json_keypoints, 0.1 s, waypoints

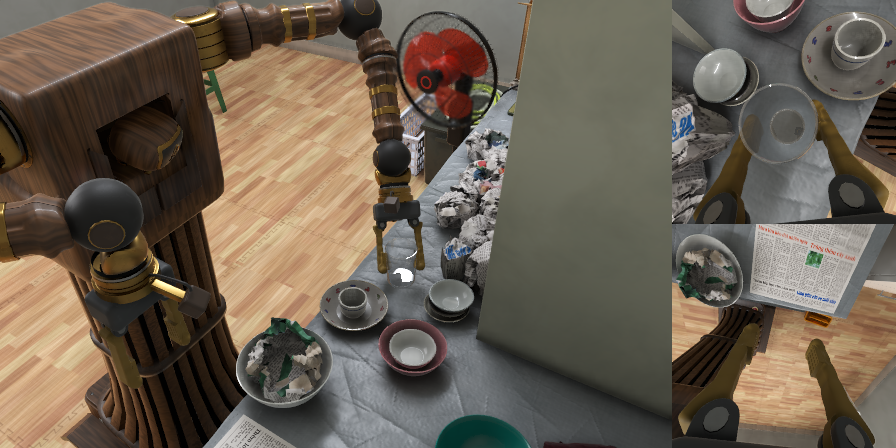R 428 -250 275, 0 0 -100, 0 -100 0, 60. L 474 266 44, 41 -49 -77, -75 -66 1, 57. Camera 886 -481 829, -47 62 -63, 81 58 -4
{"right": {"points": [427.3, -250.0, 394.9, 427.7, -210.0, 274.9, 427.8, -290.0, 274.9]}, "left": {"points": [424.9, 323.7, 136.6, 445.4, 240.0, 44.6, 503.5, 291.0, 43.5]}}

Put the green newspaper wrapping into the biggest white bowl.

{"right": {"points": [428.6, -250.5, 394.8, 428.5, -209.5, 275.1, 428.5, -289.6, 274.5]}, "left": {"points": [424.7, 324.4, 134.4, 435.6, 232.9, 42.0, 512.6, 300.5, 41.0]}}
